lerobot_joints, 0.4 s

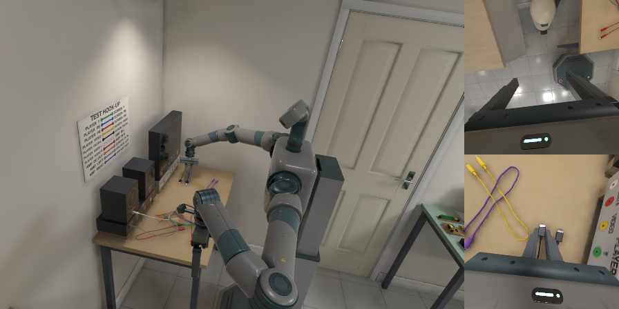R joints 71 47 -105 42 -50 71 -118, 642 -479 818, -9 43 -90, 98 19 0, 18. L joints 78 90 -66 142 -80 97 -127, 333 420 1116, 0 0 -100, 0 -100 0, 128. Torso joints 804. Base. Camera 209 1126 1918, 8 -88 -46, -98 -16 13
{"right_j1.pos": 71.2, "right_j2.pos": 46.5, "right_j3.pos": -105.5, "right_j4.pos": 42.2, "right_j5.pos": -49.8, "right_j6.pos": 71.1, "right_j7.pos": -117.7, "right_grip.pos": 14, "left_j1.pos": 78.3, "left_j2.pos": 89.8, "left_j3.pos": -66.0, "left_j4.pos": 142.3, "left_j5.pos": -80.3, "left_j6.pos": 97.5, "left_j7.pos": -126.8, "left_grip.pos": 100, "t1.pos": 804.2, "forward.pos": 0.0, "left.pos": 0.0, "turn_left.pos": 0.0}

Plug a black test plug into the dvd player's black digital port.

{"right_j1.pos": 72.6, "right_j2.pos": 47.8, "right_j3.pos": -105.7, "right_j4.pos": 44.7, "right_j5.pos": -50.5, "right_j6.pos": 71.3, "right_j7.pos": -116.2, "right_grip.pos": 0, "left_j1.pos": 78.3, "left_j2.pos": 89.8, "left_j3.pos": -66.0, "left_j4.pos": 142.4, "left_j5.pos": -80.3, "left_j6.pos": 97.4, "left_j7.pos": -126.8, "left_grip.pos": 100, "t1.pos": 804.3, "forward.pos": -0.1, "left.pos": 0.0, "turn_left.pos": 0.0}
